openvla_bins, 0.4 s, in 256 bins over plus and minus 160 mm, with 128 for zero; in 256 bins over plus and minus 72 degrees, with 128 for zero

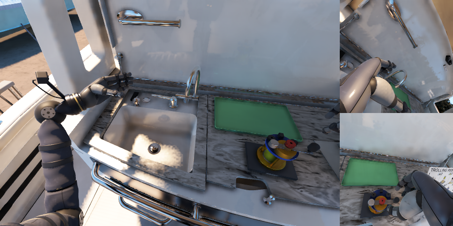R 372 20 352, -20 56 80, 64 -55 54, 25, tips 15 20 125, 15 75 125, 6 44 74, -9 40 66, -21 39 60. L -145 -92 493, 100 -6 -4, 1 66 -75, 96, tips 15 12 123, 21 -106 124, 4 -106 125, -13 -107 122, -28 -104 102. Base. Camera 546, 0 -70 -72

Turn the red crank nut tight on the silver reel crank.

done
